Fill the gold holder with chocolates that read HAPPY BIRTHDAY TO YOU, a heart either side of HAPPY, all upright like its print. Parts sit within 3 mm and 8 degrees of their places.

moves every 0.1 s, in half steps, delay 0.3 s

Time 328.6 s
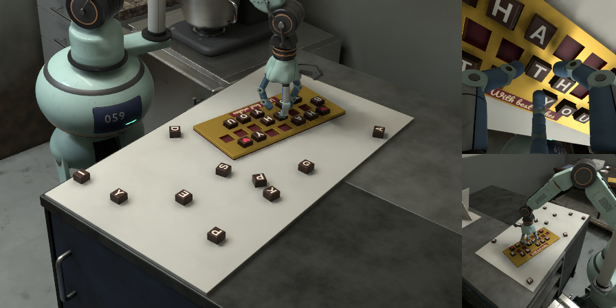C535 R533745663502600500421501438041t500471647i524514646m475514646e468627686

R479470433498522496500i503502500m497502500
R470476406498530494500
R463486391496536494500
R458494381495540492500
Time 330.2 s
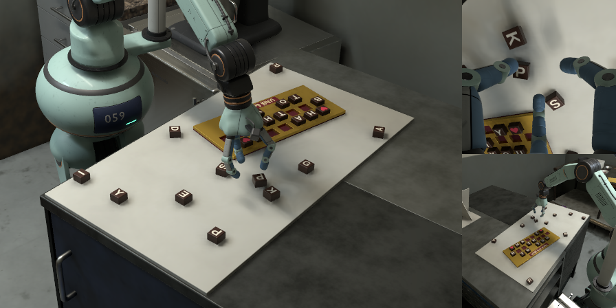C535 R507737584516598488404519520058t500463647i532519647m468518647e452636654

R465516390501534488500
R471526412501528490500
R477532434499522492500
R487528461500512496500
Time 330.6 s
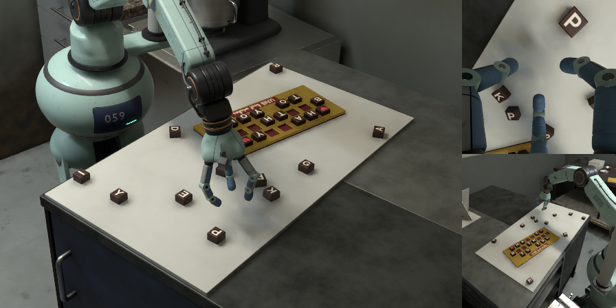C535 R499738558521596484415526546058t500463647i532519647m468518647e447649641

R497518484498504498500
R500510496498502498500
hold
hold
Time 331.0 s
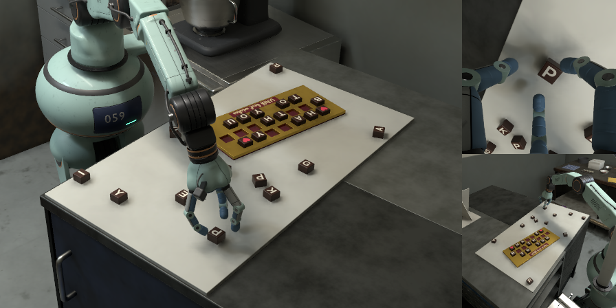C535 R494744543524595482426530560058t500463647i532519647m468518647e445663632

hold
R502512502500498500500t500512500i489494500m511494500
R502524502
R502524502t500512500i489493500m511494500
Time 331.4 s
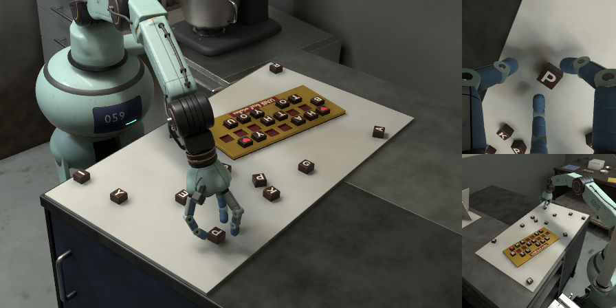C535 R494745542524595481426531560058t500463647i532519647m468518647e445663632

R500514500t500503499i496498499m503498499
R500506500t500505498i493496497m506496497
Rt500501500i497499499m502499499
Rt500504499i494496498m506497498
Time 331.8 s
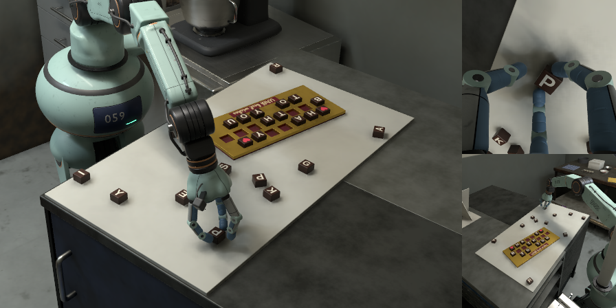C535 R494749543525595481426531559034t500475647i522513647m478513647e445665631

hold
Rt500503499
hold
hold
